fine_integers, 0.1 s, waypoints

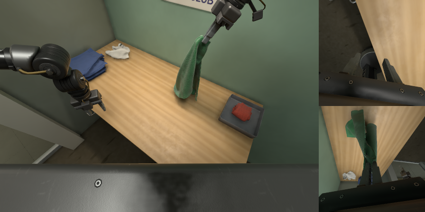R 586 -183 1277, 6 38 -92, -98 17 0, 4. L 421 318 1008, 0 -1 -100, 35 -94 1, 59. Base. Head 0 57. Camera 120 0 1518, 54 0 -84, 0 -100 0
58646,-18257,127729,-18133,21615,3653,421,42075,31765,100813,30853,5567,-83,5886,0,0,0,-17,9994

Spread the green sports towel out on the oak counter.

57280,-16102,129684,-18315,20894,4209,126,42112,31824,100791,30849,5567,-79,5886,-4,0,9,-55,9990
